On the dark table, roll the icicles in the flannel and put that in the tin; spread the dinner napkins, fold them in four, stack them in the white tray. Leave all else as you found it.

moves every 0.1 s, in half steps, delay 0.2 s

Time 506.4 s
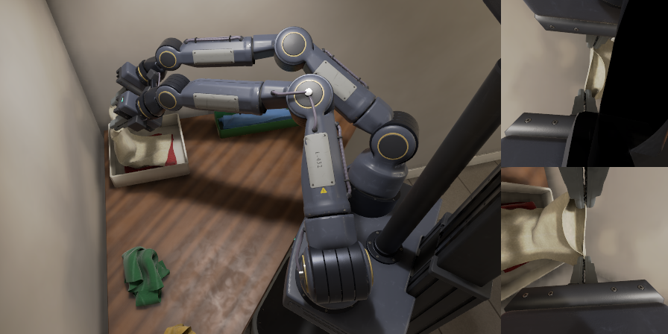C552 R408673439425564486438423483002e531627446 L415670415422561511562576517002e536621390

hold
hold
hold
R503498498 L503498498
hold
hold
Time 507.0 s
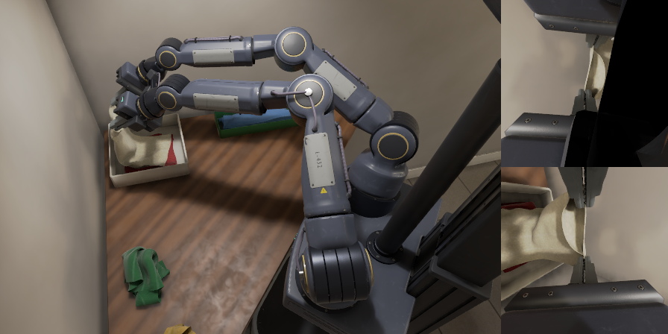C552 R408673439425564486438423483002e531627446 L415670415422561511562576517002e536620390

hold
R499492498
R495486496
R493482495 L501500497
R494482497
R495484496
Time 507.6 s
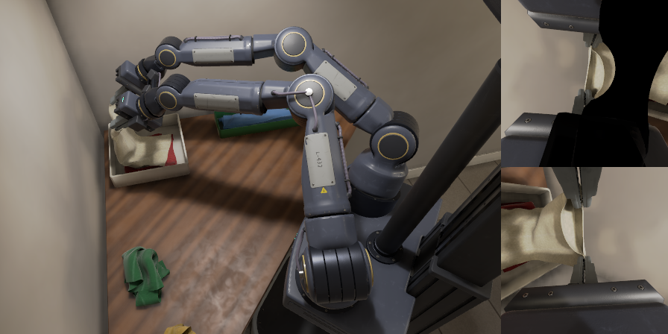C552 R407671439425564486438423483002e530627445 L415670415422561511562576517002e536620390

R495486496
R498492497
hold
hold
hold
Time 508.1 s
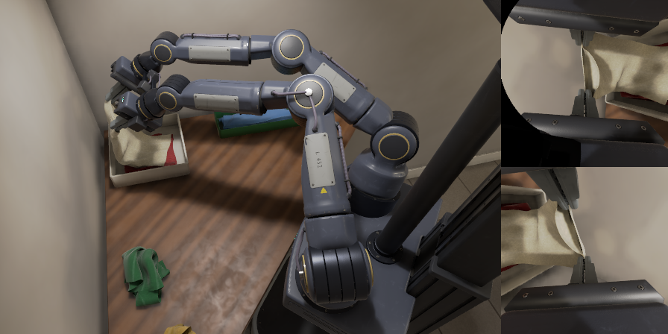C552 R406668439425564486438424483002e529628444 L415670415422561511562576517002e536621390

R503512501 L495508498
R501528502 L490520499
R502540503 L486526499
R505544504 L487528501
R515546506502500499500 L497532502
R524544507501500497500 L510536506501500497500
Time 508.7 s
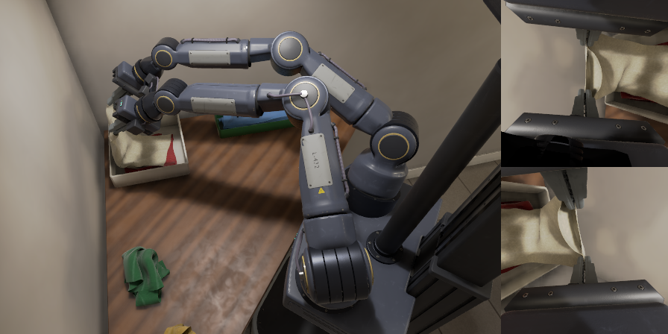C552 R406673440425564486438423483002e529630445 L413674415422561510562576517002e533623390

R534538508502500495500 L524538507502500495500
R540538510502500495500 L533538507502500495500
R543538508502500492500 L539540508502500495500e516504505
R542536509502500492500 L539540508502500492500e513502502
R540536510502500492500 L541540507502500492500
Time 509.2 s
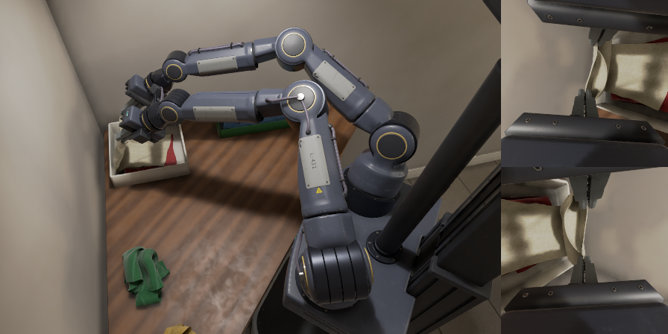C552 R414687442427567487435426482002e534629451 L417686418424564511565574518002e535626392

R540540510502500492500 L540538510502500492500
R536534507503500489500 L533534507503500489500
R533532507504500486500 L531534506504500486500
R531532506504500486500 L531534506504500486500
R528532505504500486500 L528532505504500486500
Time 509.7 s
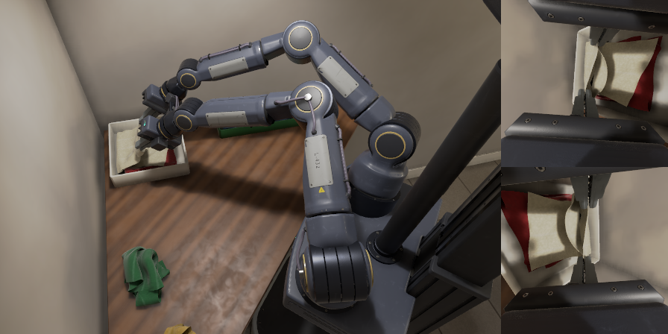C552 R424697445433574489429433481002e537627454 L427696420430570513571567519002e539627393

R524528505504500486500 L525528504504500486500
R523526503504500486500 L522526502504500486500
R520524503505500488500 L518522504505500488500
R517522502504500491500 L515520503503500489500
R513518502504500491500 L514520501501500490500
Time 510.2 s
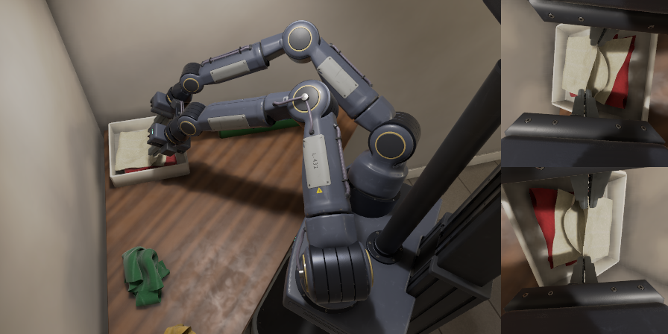C552 R430705447442581491421442479002e537627454 L433704422438577515578558521002e538626392

R512516500502500492500 L512518500502500492500
R506508499502500495500 L506510499
R503502498 L503502498
hold
hold
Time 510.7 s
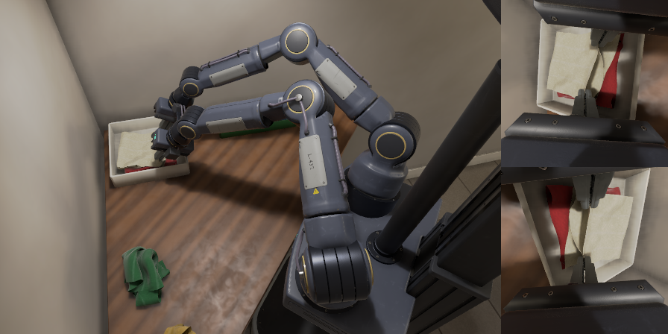C552 R434710448449586493417449477002e535628453 L436709423445582517583551523002e536626392

hold
R507500501 L502500499502500499500e492496498
R512504500 L504504500501500497500e489496497
R513504502501500497500 L504504500501500497500
R513504502 L503504501
R507502501 L502502499
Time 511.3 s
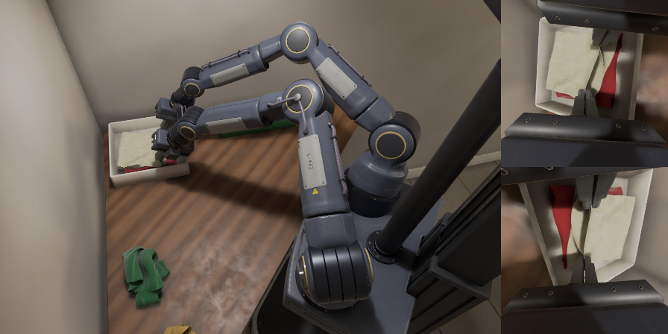C552 R435711448449586493417449477002e536627453 L437710423445582517583551523002e535625392

hold
hold
R502498499
R502498499500500500513 L501498497500500500513
hold
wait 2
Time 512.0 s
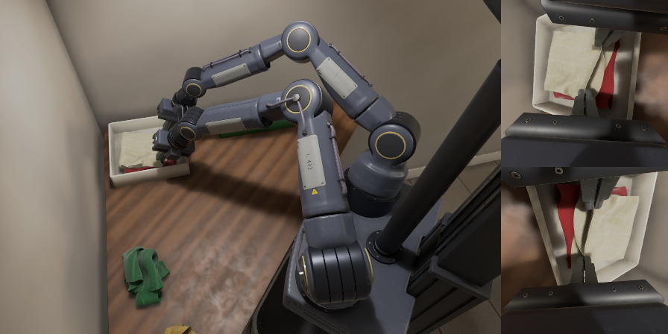C552 R436712448450586493417450477002e536627454 L437711423446582517584550523002e534625392

hold
hold
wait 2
R503498496502500499500 L501498497502500499500
R506500499505502497500 L505500497505502497500
R511502499508504493500 L512500498508502493500
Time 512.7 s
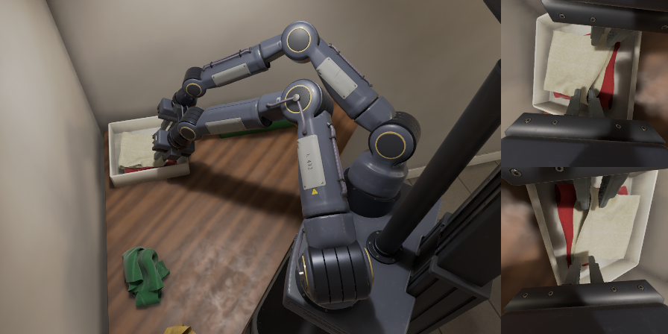C552 R436712449450586493416450477015e537627454 L437711423446582517584550523015e534625392

R512500498508502489500 L515500498507502487500
R514498501508500482500 L513498502508502482500
R515498503509500475500 L515498503509500475500
R517496502507500471500 L517496502508500473500
R517486502506500474500 L518486504506500474500
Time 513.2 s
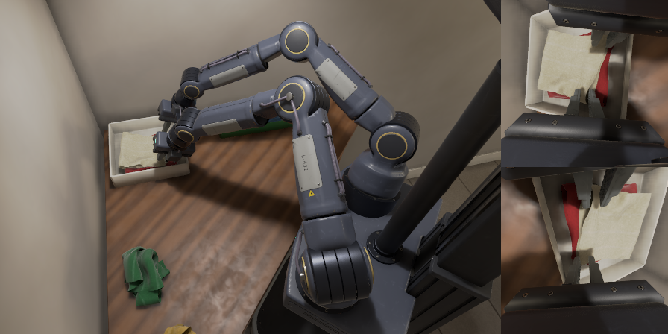C552 R439712449458591499412459476015e534625450 L440711424454586523588541524015e530619388

R518472504506500478500 L518472504506500478500
R514456501505500488500 L514456501505500488500
R509446500 L512446500
R509440500 L510442501
R505438502 L507440501
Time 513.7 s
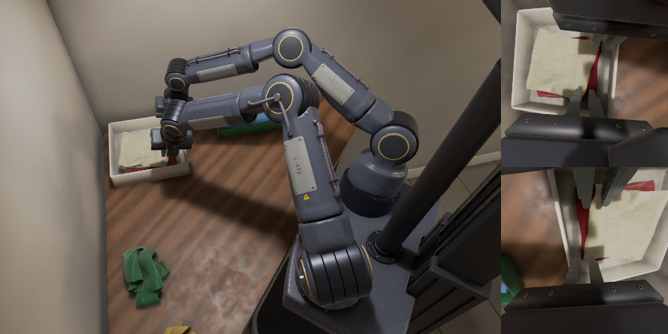C552 R443706450478597504406480474015e531625444 L444705425473592528594520526015e525614383

R504452500 L504452500
R503464496 L504464500
R501478497 L503480498
hold
hold
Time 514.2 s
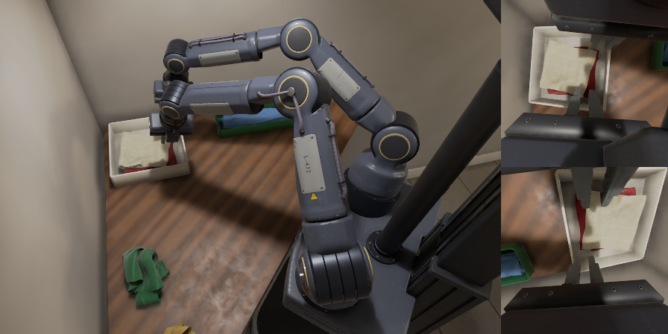C552 R444693450478597505406480474015e534618443 L446692425473592528594520526015e529608381

hold
hold
B499500500
B491500500
L502498499 B476500500
B461500500
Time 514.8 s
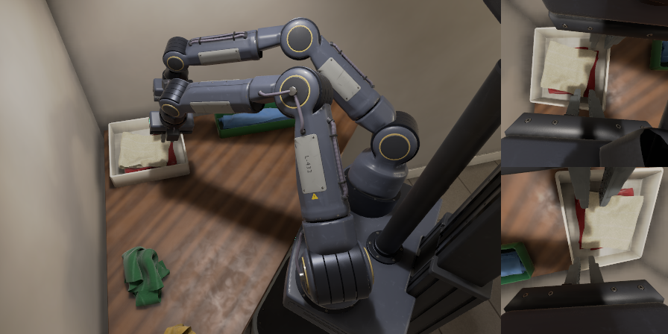C552 R445693450478598505405480474015e535618442 L446692425473592528594520526015e531608380

B451500500
B448500500
B452500500
B462500500
B476500501
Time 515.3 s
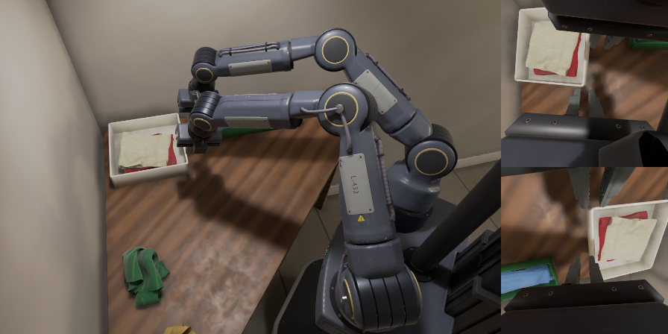C552 R466692438478597505406480474015e553618433 L467691413472592528594520526015e548608370

hold
hold
hold
hold
hold
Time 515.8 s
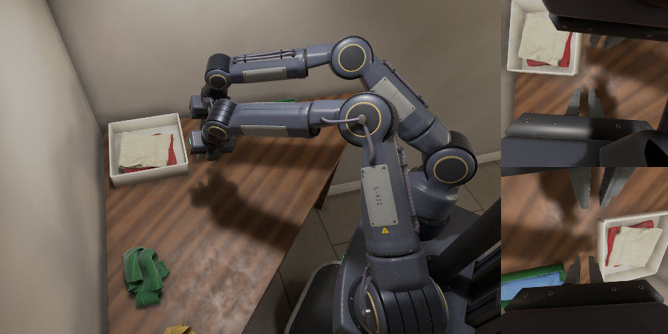C552 R472693435478598505406480474015e562619427 L473692409473592528594520526015e557609365

hold
hold
hold
hold
L498498497503502501500
L491500496504504503500
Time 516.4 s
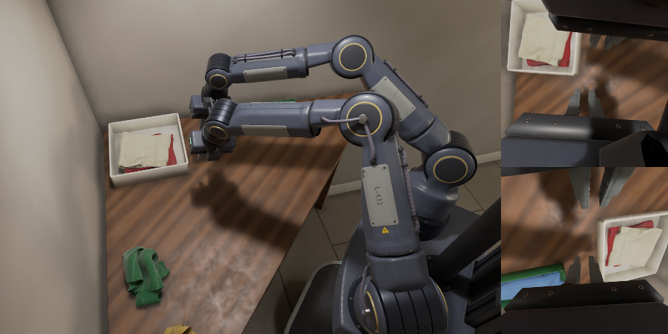C552 R472692434478597505406480474015e562618427 L474691409473592528594520526015e558608365

L485500494506506503500
L480500493510508506500
L474498490512508509500
L469498485511508512500
L464498481511508515500
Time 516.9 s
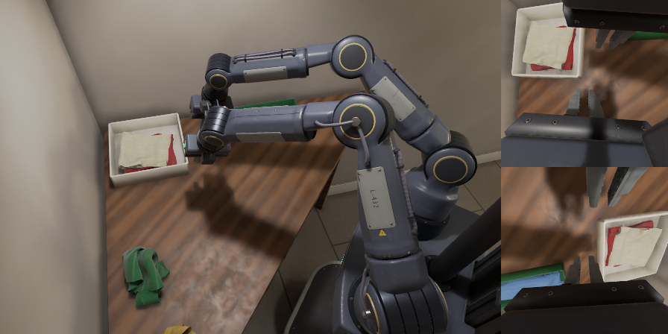C552 R472692434478597505406480474015e562618427 L470692408471589535595522523015e554606362

L458496473510508517500
L454494466509508520500
L450494455506504524500
L451494445503502526500
L451492433497500527500
